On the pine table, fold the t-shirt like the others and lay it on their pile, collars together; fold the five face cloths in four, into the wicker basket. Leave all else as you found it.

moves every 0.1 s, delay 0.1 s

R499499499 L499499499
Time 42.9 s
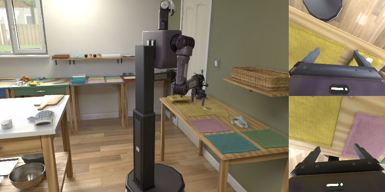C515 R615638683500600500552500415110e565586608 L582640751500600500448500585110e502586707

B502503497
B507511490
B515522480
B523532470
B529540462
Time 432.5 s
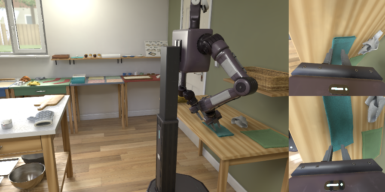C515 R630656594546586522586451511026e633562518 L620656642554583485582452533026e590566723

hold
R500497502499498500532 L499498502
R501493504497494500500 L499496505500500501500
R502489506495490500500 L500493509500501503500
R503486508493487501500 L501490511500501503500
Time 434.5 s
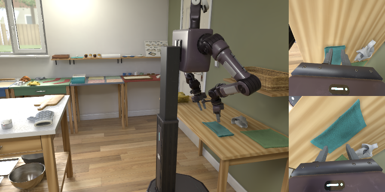C515 R638645611528595513530478593058e638561522 L623644663536592486591469527026e583542742

R502504510492483499500 L501496510502500502500
R503505511493483499500 L501497509501500503500
R503506510493483499500 L501498509501501503500
R503507510494484499500 L501498508501501502500
R502507509494486499500 L500498507501500502500
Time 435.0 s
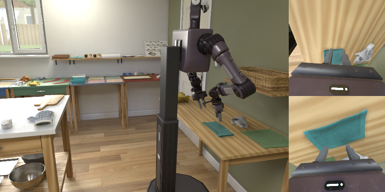C515 R641647617526596508497492600058e637568531 L624642668531594488593472525026e581538744

R502506506495489499500 L500499506501500502500
R501504504497492500500 L500500503
R500502501499496500500
L499499499
hold
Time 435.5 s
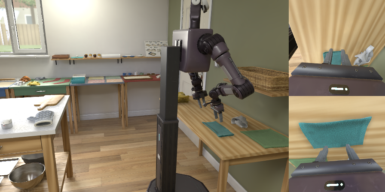C515 R642650621525597506479500598058e639570538 L625642671529595489594474524026e581536744

hold
hold
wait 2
L499500498
hold
L499499498
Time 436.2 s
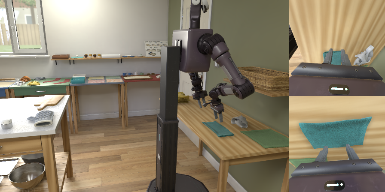C515 R642650621525597506479500598058e639570537 L625642671529595489594474524026e581536744

hold
hold
R500506499
R499513499
R499519500
R499522499
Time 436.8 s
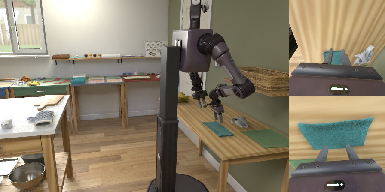C515 R642653621525597506479500598058e641570538 L625642671529595489594474524026e581536744

R500523498
R499523498
R499519499 L499500499
R499515499
R500508499
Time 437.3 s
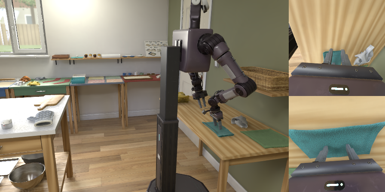C515 R642666621525597506479500598058e644569543 L625642671529595489594474524026e581536744

hold
hold
hold
R499502499500500500490
R499502499500500500490
R499502499500500500490
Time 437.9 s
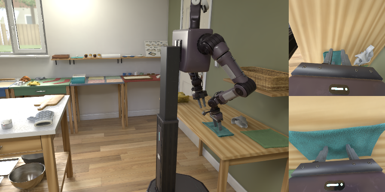C515 R642667621525597506479500598058e644569543 L625642671529595489594474524026e581536744

hold
R499502498500500500496
hold
hold
hold
R499502498500500500490
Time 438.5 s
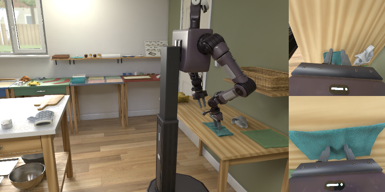C515 R642667621526597506479500598045e644569543 L625642671529595489594474524026e581536744

hold
R500502498500500500497
hold
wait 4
R499502498500500500490
hold
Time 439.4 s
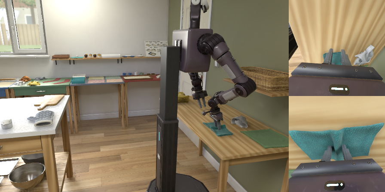C515 R642667621526597506479500598033e644569543 L624642671529595489594474524026e581536744

hold
hold
R500502499500500500497
hold
hold
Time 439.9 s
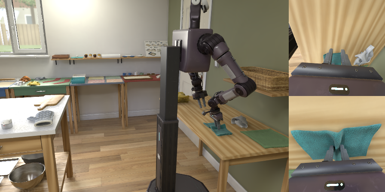C515 R642667621526597506479500598021e644569543 L624642671529595489594474524026e581536744

hold
R499502498500500500490
R499502498500500500490
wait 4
R499500499
hold
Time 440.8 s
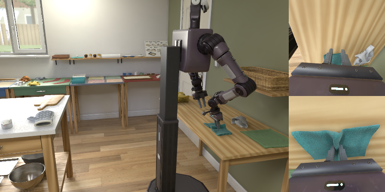C515 R642667621526596506479499598014e644569543 L625642671529595489594474524026e581536744

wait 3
R500501499500500500493
R500501499500500500493
R499500499500500500493
hold
R500501498500500500495
R500501498500500500495
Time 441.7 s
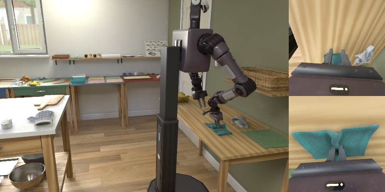C515 R642667621526596506479500598010e644569543 L625642671529595489594474524026e581536744

R499501498500500500495
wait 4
R499495498501500500500
R499486498
R499475499502500501500
R499467499502500501500
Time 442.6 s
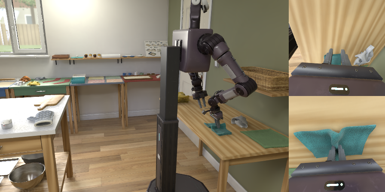C515 R642664621526596507479499598008e644568541 L625642671529595489594474524026e581536744

R499461499503500501500
R499459500504500501500
R502459504506500501500
R504460509508500502500
R505461514510500502500
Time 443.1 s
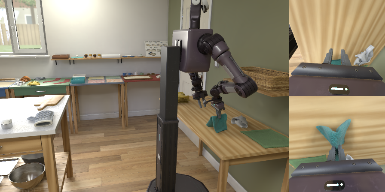C515 R642643622524596514479491597008e640567533 L625642671529595489594474524026e581536744

R507461517510500502500
R506460516509500502500
R505460513507500502500
R504465510e518499520
R503470508501500500500e542479523
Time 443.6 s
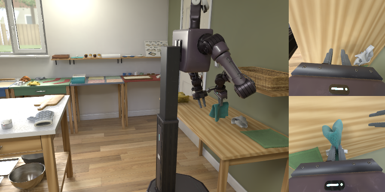C515 R645621630520593530480474595008e639569534 L625642671529595489594474524026e581536744

R502473506e557459522
R503471505e558445522
R503467504e550439523
R502463505e539440521
R502460506501500501500e527442518
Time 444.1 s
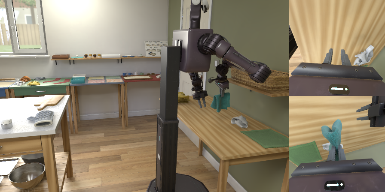C515 R648605634520593531480473594008e665546547 L625642671529595489594474524026e581536744

R502459506e519445514
R503459506e513447511
R504459506501500500500e507449508
R504458507501500499500e503447505 Le502500500
R504458506502500499500e498448502
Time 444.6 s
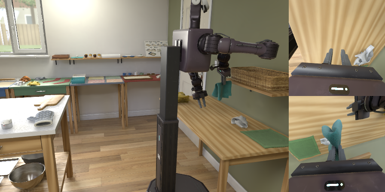C515 R650582638520593531480473594008e676516556 L625642671529595489594474524026e581536744

R504458506502500499500e494450498
R504458506502501499500e490451497
R504459506502501498500e487452494
R504458506502500498500e484455491
R504458506502500499500e481458489
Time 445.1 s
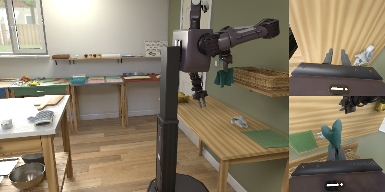C515 R652560642523591533480471594008e672487556 L624642671529595489594474524026e581536744

R505458506502501499500e478460488
R505459505502501498500e476464489
R504460505502500498500e479472490
R504462505502500499500e485482493
R503469503502500499500
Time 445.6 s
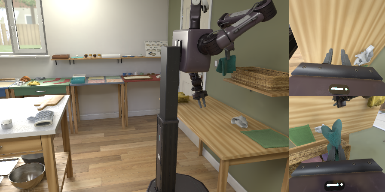C515 R655537645526590536480469593008e660466551 L625642671529595489594474524026e581536744

R503478502
R502487501
hold
hold
hold
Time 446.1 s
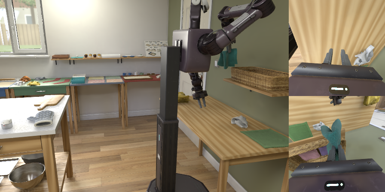C515 R657527647527589537480468593008e656462550 L625642671529595489594474524026e581536744

R498499498501500500500
hold
hold
hold
hold
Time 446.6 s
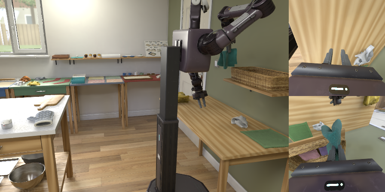C515 R656527647527589537480467592008e656463549 L625642671529595489594474524026e581536744

hold
hold
hold
hold
R505496502502501499500
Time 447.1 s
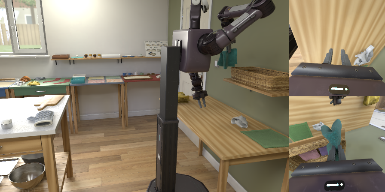C515 R657527647527589537480467592008e656463549 L625642671529595489594474524026e581536744

R513492506
R522489511503501499500
R530486515505501498500
R536486517506501497500
R538488518506501498500e504503506
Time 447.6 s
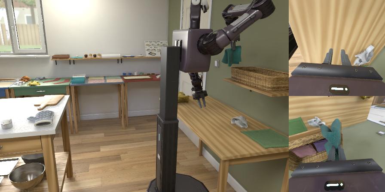C515 R668522653530586541481463591008e657463551 L625642671529595489594474524026e581536744

R539493517e505503509
R538497515503499501500e507506511
R538501514502499502500
R539502513502499503500
R538504512501498503500
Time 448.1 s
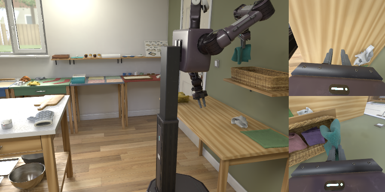C515 R690520663528585545481459589008e660466556 L625642671529595489594474524026e581536744

R535506510
R527505508501499501500
R517504504501499502500
R507501500
hold
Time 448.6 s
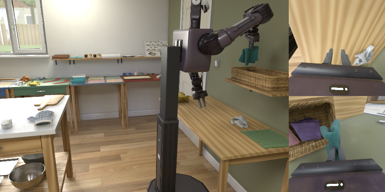C515 R706523668523586546481458588008e664470564 L625642671529595489594474525026e581536744

R498499498
hold
hold
hold
R499499498
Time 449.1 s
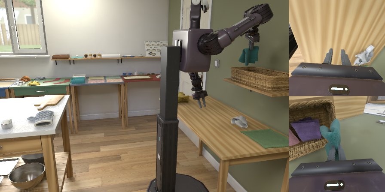C515 R706523668523586546481457588008e664470565 L625642671529595489594474524026e581536744

hold
hold
hold
hold
hold
R500505500
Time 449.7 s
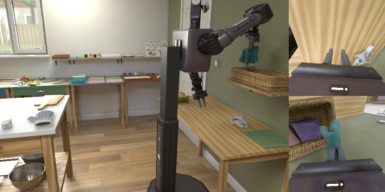C515 R706523667523586546481457588008e664470565 L625642671529595489594474524026e581536744

R500512501500500501500
R501520502500499502500
R502525502500499502500
R502527502500499502500
R501527501500499502500
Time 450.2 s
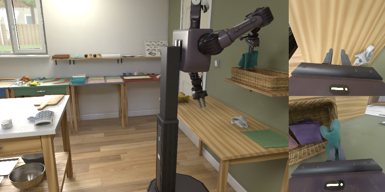C515 R707533669520587546481458589008e666474566 L625642671529595489594474524026e581536744

R500527499501499502500e506512502
R500526498502499502500
R500521498
R500515498
R499507498
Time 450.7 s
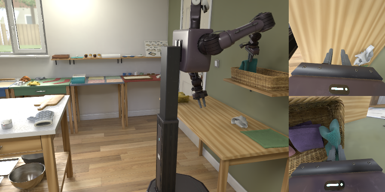C515 R708547670517587547481456588008e670480566 L625642671529595489594474524026e581536744

hold
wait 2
R499499498
hold
R500499497
hold
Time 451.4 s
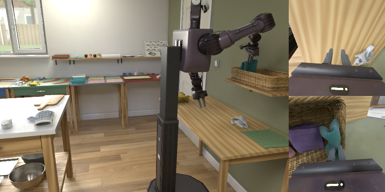C515 R708548669517587547481456588008e670481566 L625642671529595489594474524026e581536744

hold
hold
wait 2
R499501497501500501500
R499504495
R500507492502500500500
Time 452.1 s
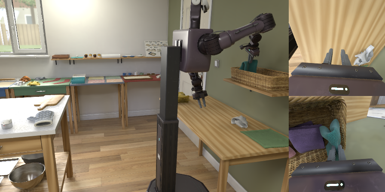C515 R708549669516587547482456588008e670482565 L625642671529595489594474524026e581536744

R501509488502500500500
R502508485502500501500
R502506483503500501500
R502505482
R503506482502500500500
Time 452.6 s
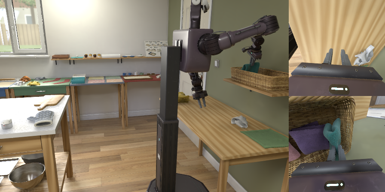C515 R710553662516585550482453586008e671485558 L625642671529595489594474524026e581536744

R502506483503500500500
R502506483503500501500
R503506483503500501500
R503506483503500501500
R502506484503500500500
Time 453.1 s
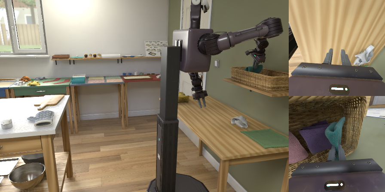C515 R711557653515583554483449584008e671489548 L625642671529595489594474524026e581536744

R501506485503500500500
R501504489503500501500
R500503493e499501495
R499501496
hold
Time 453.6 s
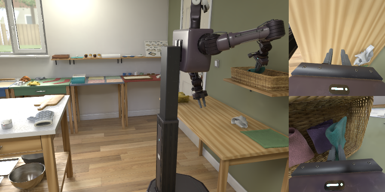C515 R713560648514581557483445582008e670492541 L625642671529595489594474524026e581536744

R499499499
hold
hold
hold
R499501496502500500500
R500504493
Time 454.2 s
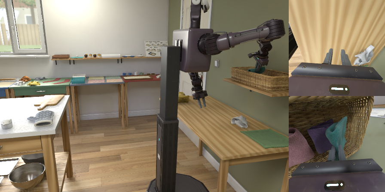C515 R713560648514581557483445582008e670491541 L625642671529595489594474524026e581536744

R501508489503500500500
R502510486505500501500
R501511486505499501500
R501512487505499501500
R501513489506500501500
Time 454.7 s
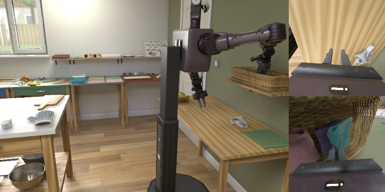C515 R714565642513577562483440578008e668496534 L625642671529595489594474524026e581536744

R501513490506500501500
R501510492505500501500
R500507495504500501500
R499504497
hold
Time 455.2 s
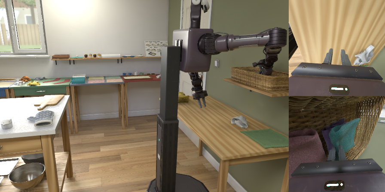C515 R715571638512572569484433573008e666502528 L625642671529595489594474524026e581536744

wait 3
R499499500
R498499501
hold
hold
R499499499
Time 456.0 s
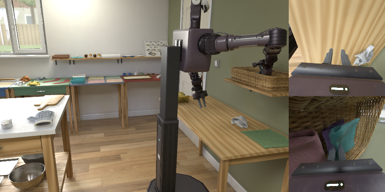C515 R715571638512572569484433573008e666503528 L625642671529595489594474524026e581536744

hold
R499499499500500500520
hold
hold
hold
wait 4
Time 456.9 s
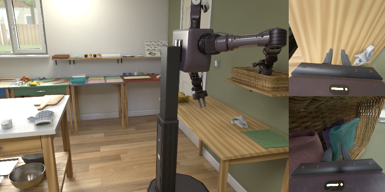C515 R715571638512572569484433573028e666503528 L625642671529595489594474524026e581536744

R499498495
R498495490
R498491484
R498487480
R497485483499500500500
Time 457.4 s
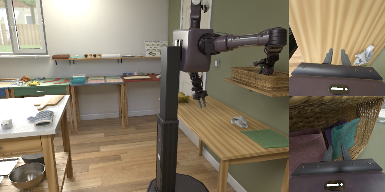C515 R714568633512572569484433573028e665502525 L625642671529595489594474524026e581536744

R496483489498500499500
R496481495495500498500
R495480498492501498500e501481508
R495479500491501498500e502478511
R495477500491500498500
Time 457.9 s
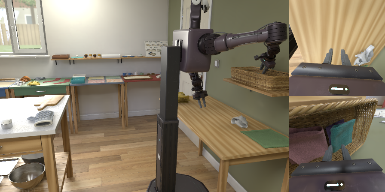C515 R713559629514577562483440578028e662496522 L625642671529595489594474524026e581536744

R495476501492500498500
R496477501493500498500
R497482502494500498500
R498487502496500499500
R498493501498500499500
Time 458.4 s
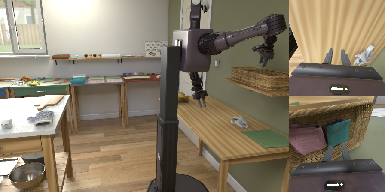C515 R711548630517584551481452586028e662486528 L625642671529595489594474524026e581536744

hold
hold
hold
hold
R491497498499500501540
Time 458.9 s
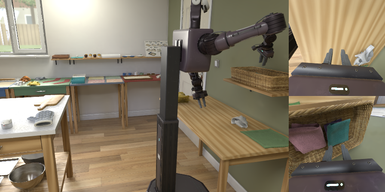C515 R711547630518585550481453586028e662485529 L625642671529595489594474524026e581536744

R482494497497500501540
R471492495495500500540
R461492494494499500540
R457493493493499501540e493487498
R456495492493499502540e493487500
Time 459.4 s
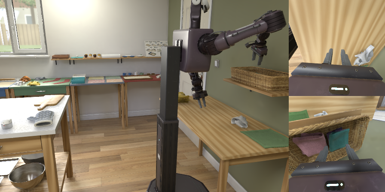C515 R697544628517588544481460589064e660482528 L625642671529595489594474524026e581536744

R458498491493498502540e494489501
R460501490492499501528
R459506490492499501500
R458513489493499500500
R458522489494500500500
